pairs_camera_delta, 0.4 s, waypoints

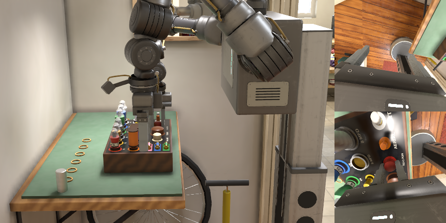R -37 46 1724, 2 96 28, 100 -2 -1, 28. L -56 64 1086, 2 96 29, -1 -29 96, 110. Base. Camera 644, -2 -96 -29

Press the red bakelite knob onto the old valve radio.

R: position x=+0 y=+12 z=+3 rotation rx=+0.2 ry=-0.9 rz=+0.0 grip=-10 | L: position x=+0 y=+0 z=+0 | base forward=+0 left=+0 turn_left=+0.0
